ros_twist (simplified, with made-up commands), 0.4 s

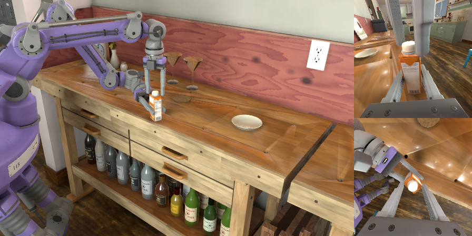R 530 150 1003, 0 0 -100, 96 -29 0, 50. L 539 135 925, 57 -78 -26, -81 -59 0, 38. Camera 673 -1010 1473, -4 89 -45, 100 5 1

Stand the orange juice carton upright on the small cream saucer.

right_twist: {linear: {x: -0.006, y: -0.008, z: 0.075}, angular: {x: 0.04, y: -0.15, z: 0.76}}
right_gripper: {position: 0.050}
left_twist: {linear: {x: 0.000, y: 0.000, z: 0.000}, angular: {x: 0.00, y: 0.00, z: 0.00}}
left_gripper: {position: 0.036}
